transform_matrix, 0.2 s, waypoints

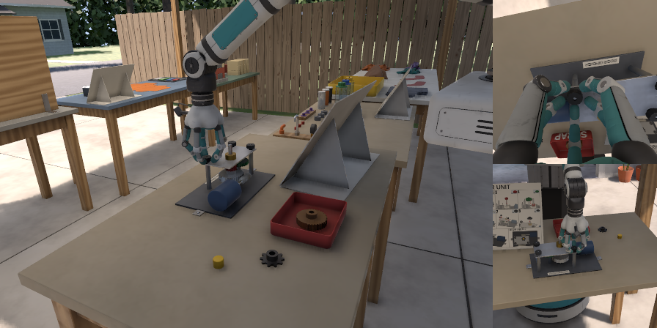R 714 179 108, 0 0 -100, -75 -66 0, 34, tips 0 -25 146, 24 -7 146, 15 21 147, -15 20 146, -24 -8 147. Camera 44 775 438, 61 -70 -37, -76 -65 -3
matrix: 0.657 -0.754 -0.002 0.714 -0.754 -0.657 0.001 0.179 -0.002 0.001 -1.000 0.108; gripper: 0.034; thumb: 0.000 -0.025 0.146; index: 0.024 -0.007 0.146; middle: 0.015 0.021 0.147; ring: -0.015 0.020 0.146; little: -0.024 -0.008 0.147

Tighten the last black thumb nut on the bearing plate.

matrix: 0.924 -0.382 0.005 0.714 -0.382 -0.924 0.002 0.179 0.004 -0.003 -1.000 0.107; gripper: 0.035; thumb: 0.000 -0.026 0.146; index: 0.024 -0.008 0.146; middle: 0.015 0.021 0.146; ring: -0.016 0.020 0.146
